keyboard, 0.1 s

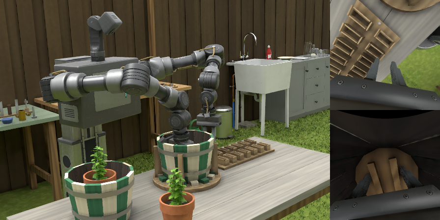R 45 624 1671, 0 100 0, -64 0 77, 77. L 190 588 1943, 1 100 0, -91 1 42, 30. Base. Camera 684, -1 22 98, 100 4 0

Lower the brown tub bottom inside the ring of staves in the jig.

R> r13
